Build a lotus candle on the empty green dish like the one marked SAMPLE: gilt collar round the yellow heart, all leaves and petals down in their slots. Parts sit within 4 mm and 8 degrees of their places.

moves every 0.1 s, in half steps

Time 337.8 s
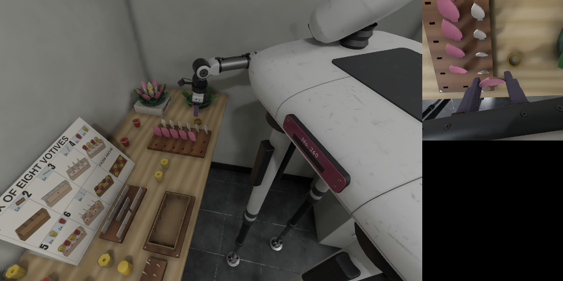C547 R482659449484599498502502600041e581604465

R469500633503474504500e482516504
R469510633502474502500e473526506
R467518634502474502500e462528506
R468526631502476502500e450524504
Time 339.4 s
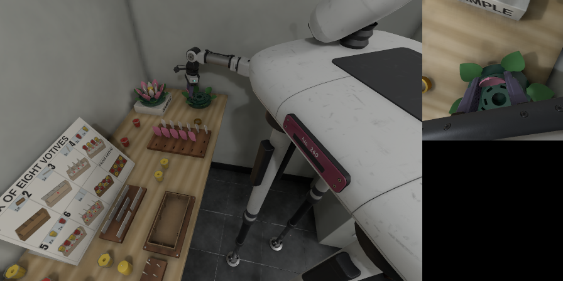C547 R469674506481598494468500595041e559617466

R496510499
R498510498
R500512500
R500510500
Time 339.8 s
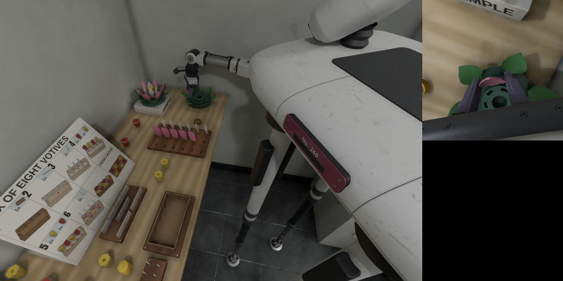C547 R468676505481598495468499595041e559618466

R500510500
R500510500
R500512502
R500512502
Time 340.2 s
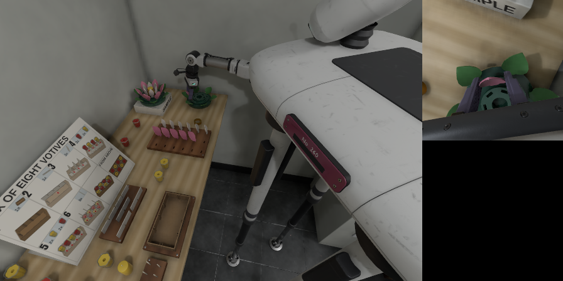C547 R468679505481598495468499595041e559620466

R500510500
R500510498
hold
hold
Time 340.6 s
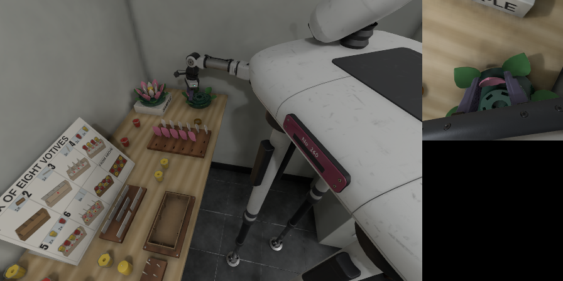C547 R468681505481598495468499595041e559621466

hold
R500500500500500500511
hold
hold
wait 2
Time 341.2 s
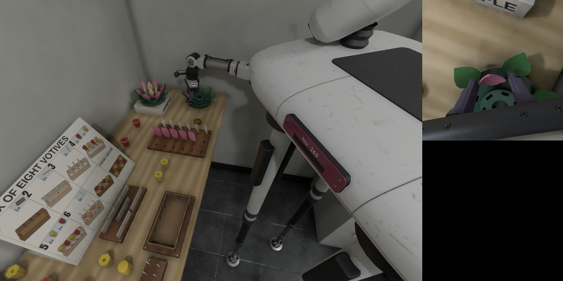C547 R468681505481598495468499595052e559621466

hold
R500496502
R504482501
R508464498500502500500
R514442481500504500500
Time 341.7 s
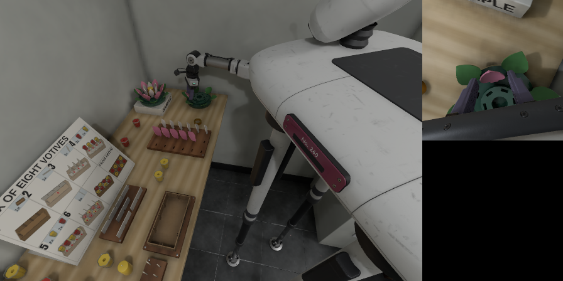C547 R469677505481598495469499595052e560619466

R519430455500508500500e544454503
R520438420500514498500
R520456392500518498500
R517474378500522498500e549474498
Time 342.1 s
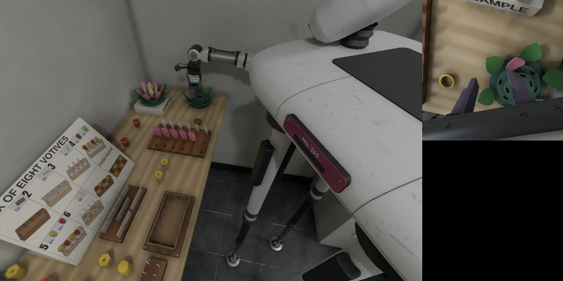C547 R473664490481598497478499597052e570611467

R516484374498524498500e540478498
R516494370497526496500e524478497
R515500368497526496500e514480497
R513508368497526496500e506488499
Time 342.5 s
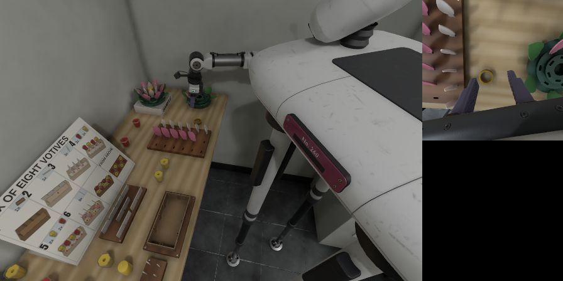C547 R476662464483599500496499600052e577606466

R512512371498526498500e494488499
R510518371498524498500e482488500
R510526371496522499500e471490500
R507532386496518499500
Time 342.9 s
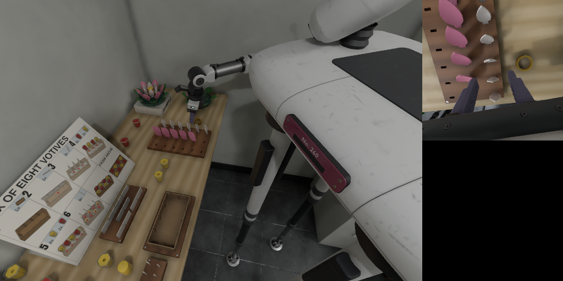C547 R479665437485599501513501599052e573604466

R503538405498514498500
R499542439
R498536472500504500500
R498522492
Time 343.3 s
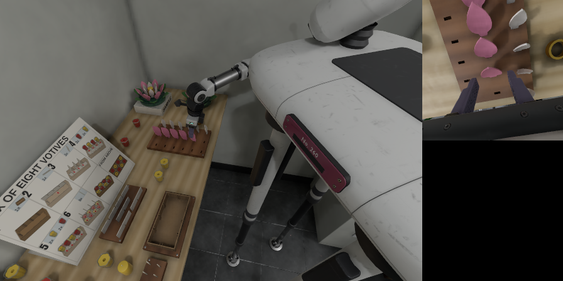C547 R479673423485599502520501598052e566606466

hold
hold
hold
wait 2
R500500502
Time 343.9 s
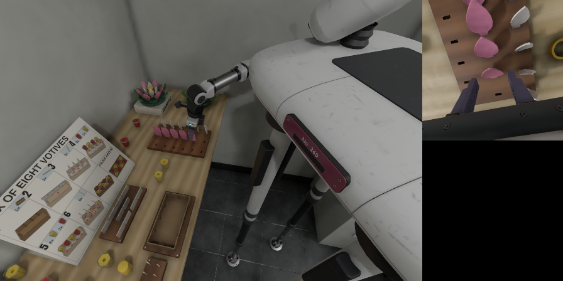C547 R479674423485599502520501598052e566607466

hold
hold
hold
R500512500
R498522500
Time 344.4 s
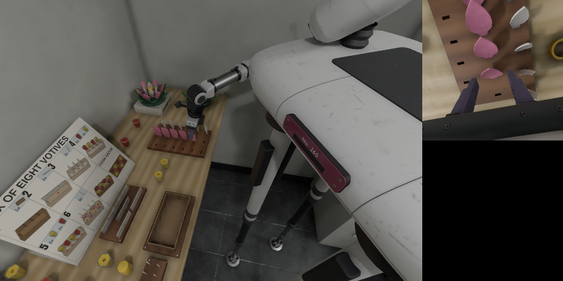C547 R479675423485599502520501598052e566608466

R496528501
R496528501e492510500
R496524499e498506502
R498518500498500500487
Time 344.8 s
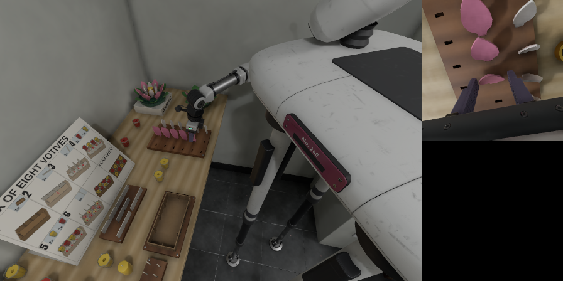C547 R479680423486599502520501598052e565610467

hold
R500502500500500500500
R498500500
hold
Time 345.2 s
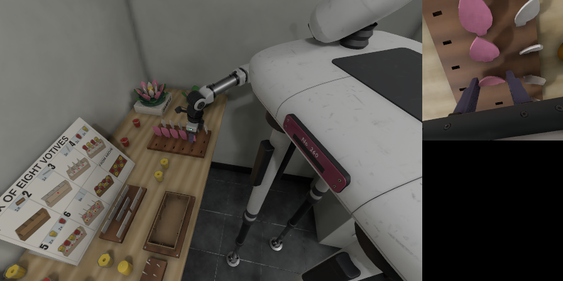C547 R478682423485599501520502598041e565611467

hold
R500498500
R500482500
R500462502500498500500
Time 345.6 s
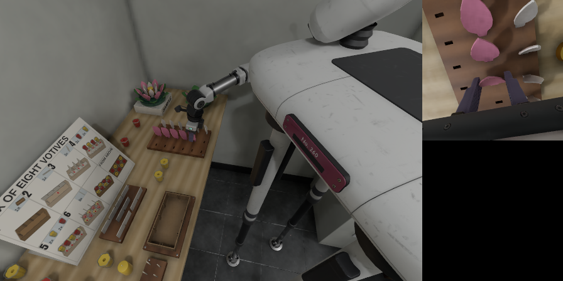C547 R478679423485599501520502598041e565610467

R500436510500488500500
R499418525500476500500e524462497
R500414557500460500500
R502424585500446500500
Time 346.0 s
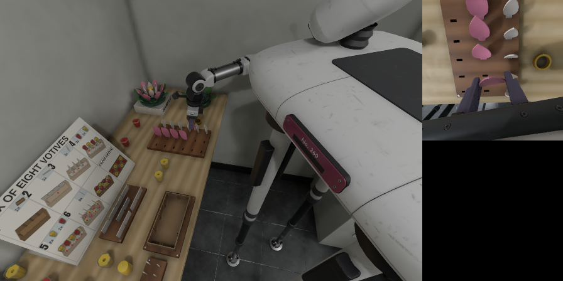C547 R478665429485599499504502600041e570604466

R502444606500434502500
R502464616500426502500e533518501
R501482622500422502500e513520501
R502494624500420500500e498520502
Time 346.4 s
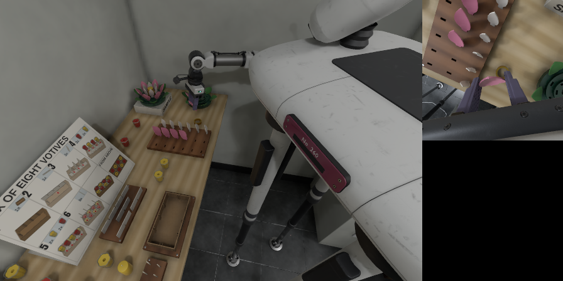C547 R479656456486598490448501586041e577607466

R503504622500420500500e484526503
R503514622500422502500e474526503
R503528620500426502500e464522502
R504540616500432500500e453524502
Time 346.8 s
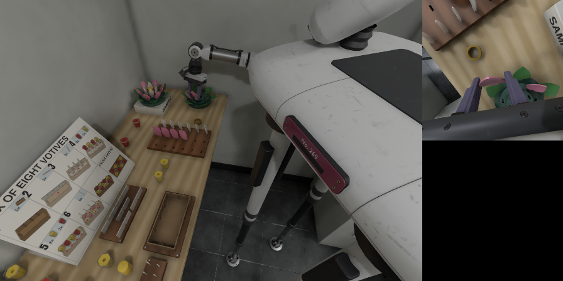C547 R479660482491598483411501546041e572612467

R502552598500446500500e453530502
R502560575500460500500e461526500
R501560543502474500500e475522499
R500544520502486500500
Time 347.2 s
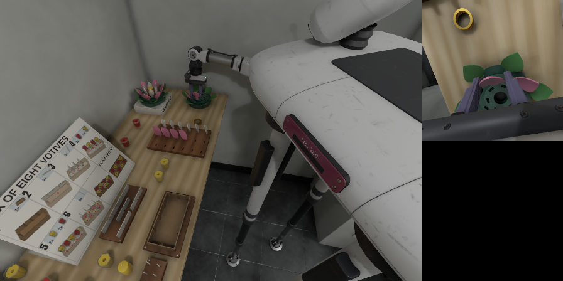C547 R480671495496598480403501523041e563618467

R499522504502494502500
hold
hold
hold
hold
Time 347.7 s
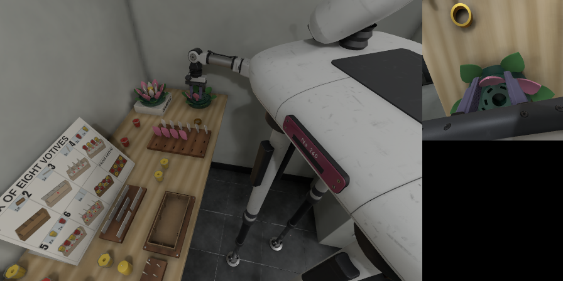C547 R480673495495598480402500521041e563619467

hold
R498500500
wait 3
R502502500
R502506500498498502500
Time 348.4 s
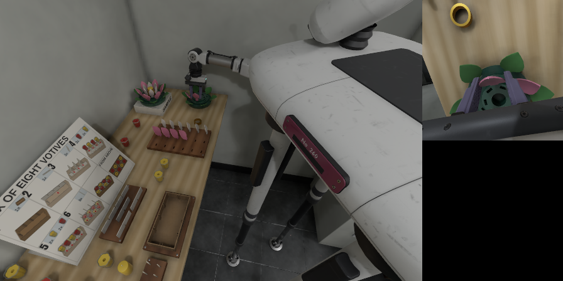C547 R480674495495598481402500521041e563619467

R502510500497498505500
R500512500
R500512500
R500512500
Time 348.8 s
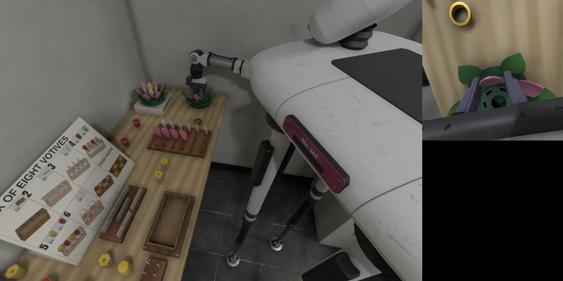C547 R480676495493598479402498520041e564621467

R500510500
R500510500
R500510500
R500512500
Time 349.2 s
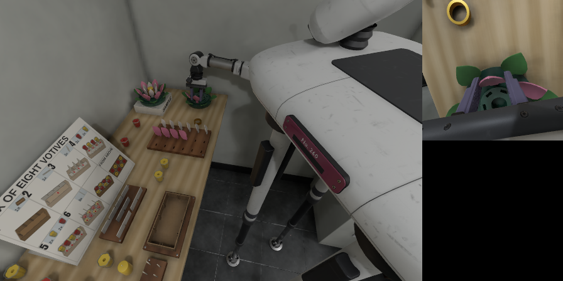C547 R480678495494598479402498520041e564622467

R500512500
R502512500
R500510500
R500504500
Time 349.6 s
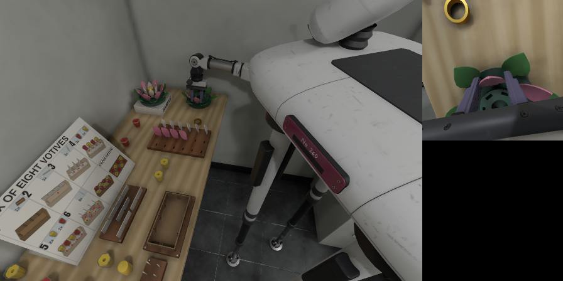C547 R480680495494598479402498520041e564623467

hold
hold
R500500500500500500510
hold
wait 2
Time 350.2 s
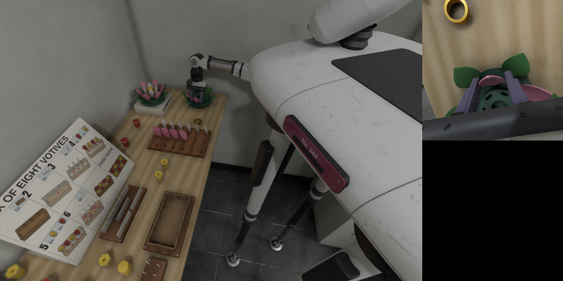C547 R480680495494598479402498520050e564623467

hold
hold
R500490502
R501474506
R500454492500508500500
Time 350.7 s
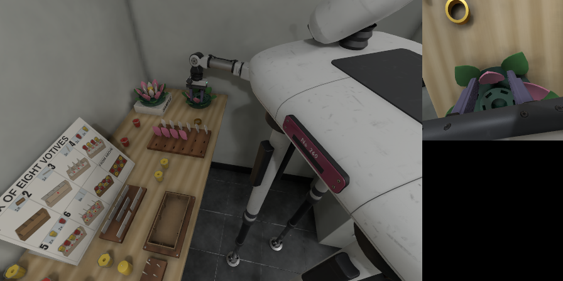C547 R480678496494598479402498520051e564622467

R496442462500524500500e523466503
R489444429502542500500e537468502
R484458397502560498500e539480502
R481474379502574498500e535488501
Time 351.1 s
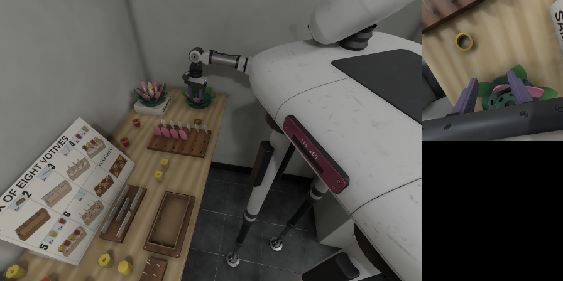C547 R478667482489598483411498546051e571617467

R479486374502586498500e522480499
R478494374502590498500e506476499
R480500377499592496500e494474499
R478504378497588496500
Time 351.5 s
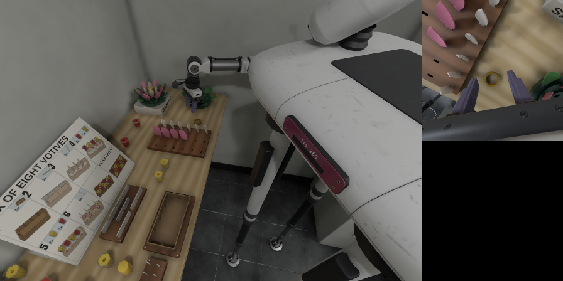C547 R475665459485598492448499586051e573612467

R478508376498586498500
R478518378498576498500e444484497
R479528392498562498500e436492495
R483534418498544498500e441500494
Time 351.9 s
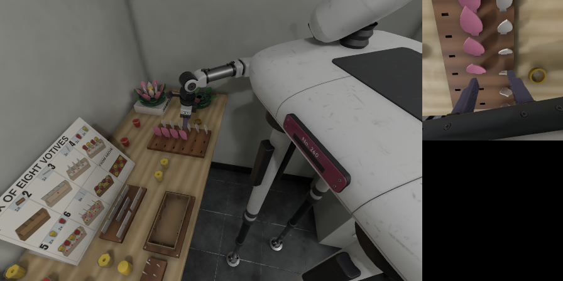C547 R471667434485599500504501600051e562609466

R488538453498526500500
R492530483498512500500
R497516496
hold
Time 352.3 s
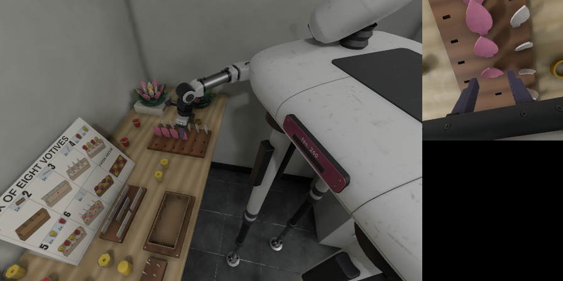C547 R468674425486599501521502598051e557611466

hold
R498510500
R496522501
R496530501
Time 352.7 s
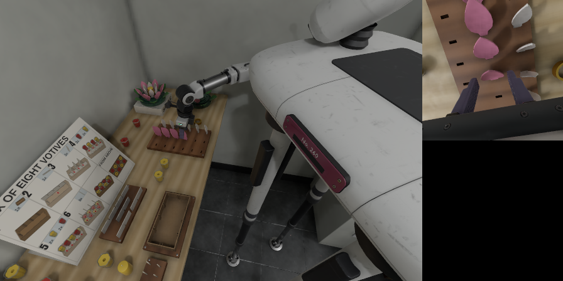C547 R468677425486599501520502598051e557612466

R496528501
R496524501
R498520500500500500488
hold
